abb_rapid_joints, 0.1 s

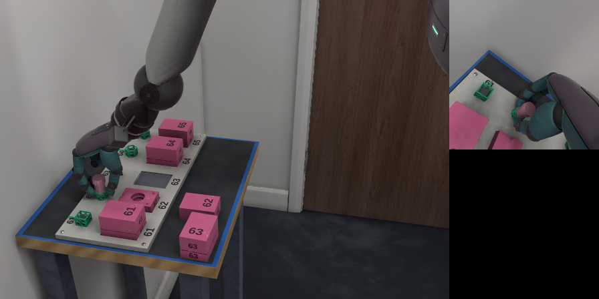R joints -9 81 -2 76 13 -16 -5, 660 79 21, 3 0 -100, 100 1 3, 16, tips 14 31 124, 24 62 125, 6 62 125, -10 43 56, -22 41 51. Torso joints 887. Base. Camera 260 761 572, 21 -82 -53, -97 -24 -1
MoveAbsJ [-8.8,81.1,-1.9,76.2,12.7,-16.3,-4.8], vmax, fine, tool0;
g_MoveTo 16.2;
Set_thumb [13.7,30.9,124.5];
Set_index [23.8,62.0,125.3];
Set_middle [5.7,62.3,124.7];
Set_ring [-10.3,42.9,56.0];
Set_little [-21.9,41.5,50.7];
Set_torso [887.3];
Set_base [0.0,0.0,0.0];

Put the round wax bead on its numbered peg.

MoveAbsJ [-8.8,80.9,-1.9,76.7,12.6,-16.6,-4.8], vmax, fine, tool0;
g_MoveTo 15.6;
Set_thumb [13.7,30.4,124.5];
Set_index [23.8,63.1,125.9];
Set_middle [5.7,62.8,124.7];
Set_ring [-10.6,42.3,55.8];
Set_little [-21.2,40.6,51.4];
